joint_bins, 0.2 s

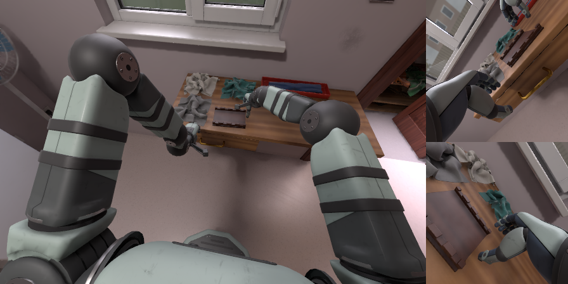R joints 107 -8 20 52 14 -12 -13, 709 -44 866, 7 2 -100, 98 20 7, 62, tips 13 2 105, 18 76 105, 3 77 105, -11 77 102. L joints 125 2 14 120 18 46 8, 527 158 840, 27 0 -96, -96 0 -27, 47, tips 12 -11 104, 18 -69 105, 4 -72 105, -10 -73 102. Torso joints 688. Base. Head 10 55. Camera 127 13 1410, 56 10 -82, 17 -98 0

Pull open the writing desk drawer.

128 128 128 128 128 128 128 197 128 128 128 128 128 128 128 128 128 128 128 128 104 116 142 118 163 151 158 113 128 128 128 128 129 128 128 134 128 128 133 128 128 128 128 128 128 128
